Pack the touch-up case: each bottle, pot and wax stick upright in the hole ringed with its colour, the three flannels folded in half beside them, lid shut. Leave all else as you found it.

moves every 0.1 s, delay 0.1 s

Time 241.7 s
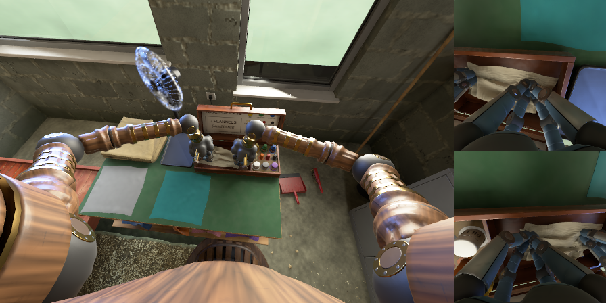C557 R514710367479598502436485576003t500488681i507500682m499511684r484499680e617629312 L474711373521598499426515434000t500507682i511499684m500491683r489499682e372614323

Ri458499470m501459466
R501502500500500500500
Rm503458467
R501501500r534500476
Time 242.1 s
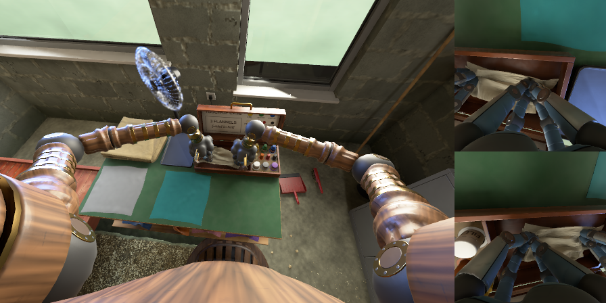C557 R514711367479598502436485575003t500490679i504502681m497513683r486500678e617629312 L474711373521598499426515434000t500506682i511499684m501491683r489498682e372614323

hold
R501498500 L500497499
R501493500 L500493499
R500490500 L499489499t500470481i457501470m499542471r538502471
R500488499m504458468 L499487499t500476487i466501479m499534480r530501480
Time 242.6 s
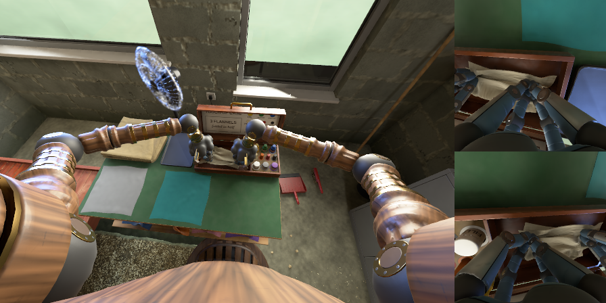C557 R514709367479598502436485575003t500490679i504502681m496513682r486500678e617629312 L474709372521598499426515434000t500506682i511499684m501491683r489499682e372614323

R499486499499500500500 L499486499500501499500t500482491i474501486m499525487r522501486
R499485499 L500486499t500479489i470500483m500529484r526501483
R499485500 L500485499499500500500t500476487i466500480m500533481r530501480
R500484500500500499500 L500484499499500501500t500495498i493500496m500505498r506501497
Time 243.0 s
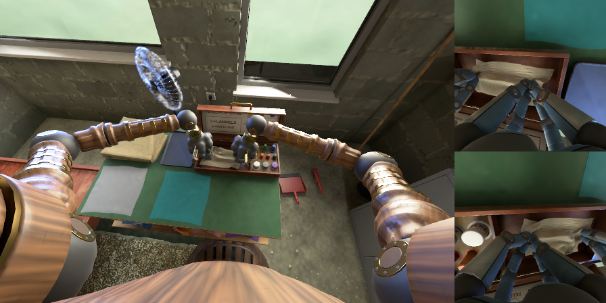C557 R514703367479598501436486576003t500490679i504502681m496513682r486500678e618627313 L474703372521598499426515435000t500507682i512500684m500491683r489499682e370612323

R500483499500500498500 L500483499500500502500t500499497i494500495m500503496
R499482498500500498500e499488510 L499482498500500502500e501487509
R499482498500500497500 L499482497500500502500
R498481498500500497500 L500481496500500503500t500497497
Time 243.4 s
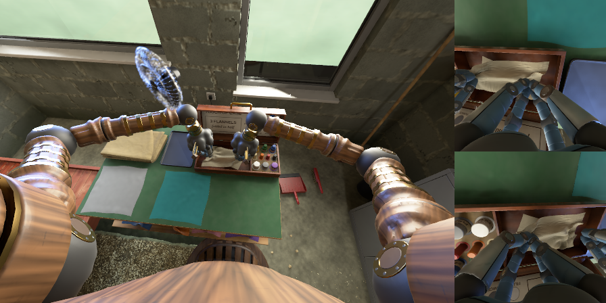C557 R514696367481598501436487576003t500490679i504502681m496513682r486500678e619623316 L474696372519598498426513434000t500509682i513500683m501490683r488499682e370607325

R498481497499500497500 L499481496500500503500t500496497i492500495m499506496r507501496
R499480498500500497500 L499480496500500502500i491500495r508501496
R499480498500500497500 L499480496500500503500
R499480497 L500480495500500503500t500495497i491500495m499507496
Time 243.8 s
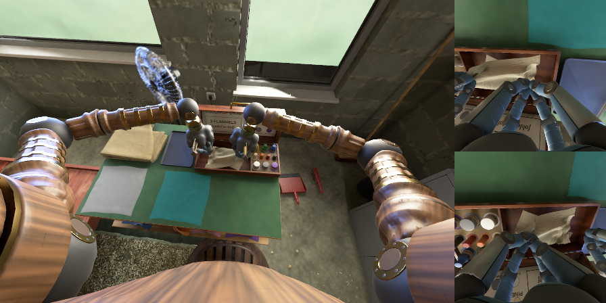C557 R514688366486599501436490576003t500490679i504502681m496513682r486500678e618619320 L474687371515599499425510434000t500509681i513500682m500489681r488499682e370602328

R499480498500500498500 L500480495500501502500r508500495e502485508
R499480498499500497500 L500480496500501502500
R498480498499499497500e495485512 L499480497500500503500i490500495m500508496r509500495
R499480498500499497500e496485511 L499481497500500503500t500495497
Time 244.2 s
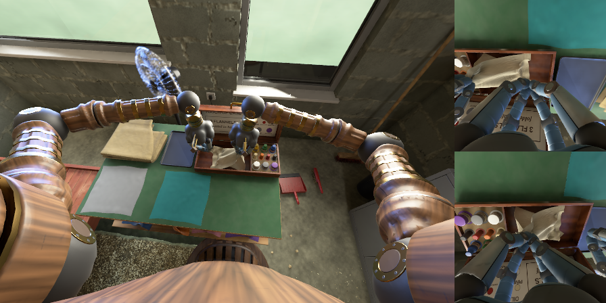C557 R514679365489599500435493576003t500490679i504502681m496513682r486500678e617614323 L474678369511599499424508435000t500509680i513500682m500490681r488499681e370596331

R499480498500500497500e497487509 L500481497500500502500m500508495r510500495
R500481498e496489508 L500481497500500502500i490499494
R499481498500500498500 L500481497500500502500
R499482498500500497500 L500482497500500502500r509499495
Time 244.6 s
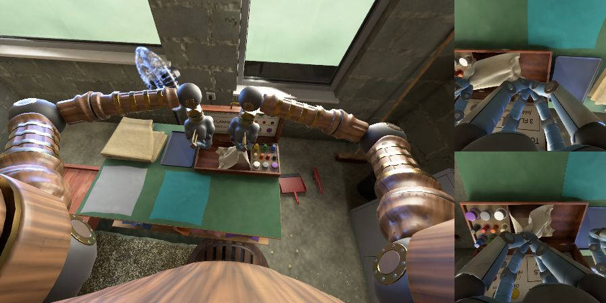C557 R514670365493600500435495575003t500490679i504502681m496513682r486500678e616608327 L474670368507600499424505435000t500509680i512500682m500490680r488499681e371590333

R499483499 L500483497500500502500t500495497i490499495
R500483498499500498500 L499483498500500502500m501508496
R500484498499500498500 L500484498500500502500
R500485499500500498500 L500485497500500502500
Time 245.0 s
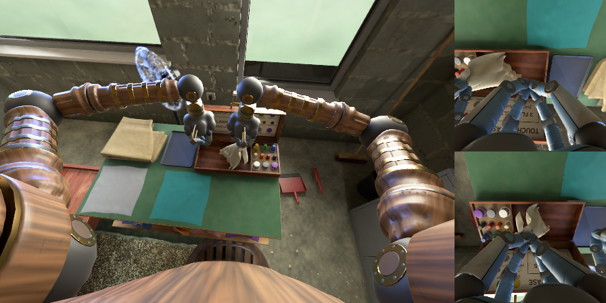C557 R514662364496600500434498575003t500490679i504502681m496513682r486500678e614604330 L474662368504600500424503435000t500509680i513500681m501490680r488499681e372585335

R499487499500500498500 L500487497500500502500t500496497i490500495
R499488498500500498500 L500488498r508499496
R500489498 L500489498500500501500i491500495m500508496e502489504
R500490498500500499500 L500490498e503490504
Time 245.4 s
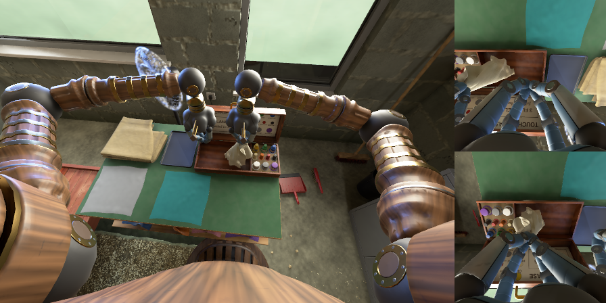C557 R515656364499600500434500576003t500490679i504502681m496513682r486500678e613600332 L474656367501600500424501435000t500509679i513500681m501490680r488499681e373582337

R499493499 L500493499500500501500m500507496e503496503
R499497499500500499500 L499498499i491500495
hold
Lr507499496
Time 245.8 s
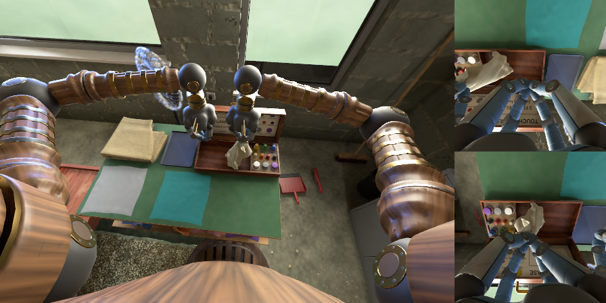C557 R515654364500600500434500576003t500490679i504502681m496513682r486500678e613599333 L474653367500600500424500435000t500509679i513500681m501490680r488499681e374579338

Lm501507496
R499500499 Lr507500496
Lt500496498i492500496
Li492501495
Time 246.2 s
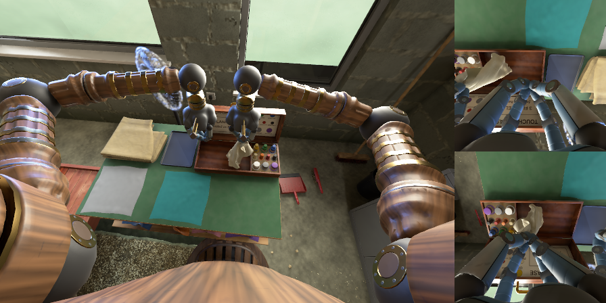C557 R515654364500600499434500576003t500490679i504502681m496513682r486500678e613599333 L474654367500600500424500435000t500509679i513500681m501490680r488499681e374579338

Lm500506496
Lt500496497
hold
Lr506499496
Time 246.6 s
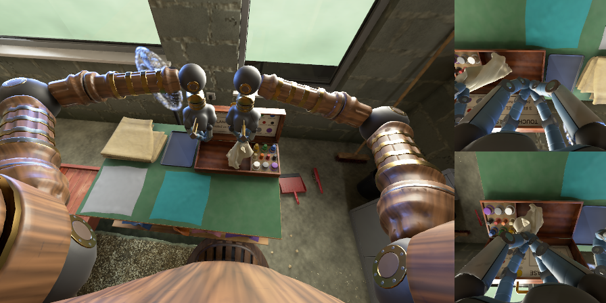C557 R515654364500600499434500575003t500490679i504502681m496513682r486500678e613599333 L474654367500600499424500435000t500509679i513500681m501490680r488499680e374579338

Li492500496
Lt500497498m501506497
hold
hold
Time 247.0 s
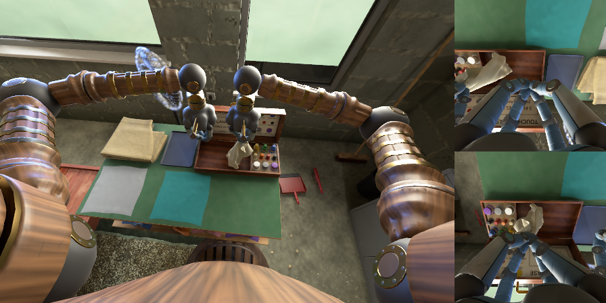C557 R515654364500600499434500576003t500490679i504502681m496513682r486500678e613599333 L474654367500600499424500435000t500510679i513500680m501490679r488499680e374579338

Li493500496
hold
Lm500505497
R499499499e500495502
R499497499e502489503 L499499498500500499500t500497498
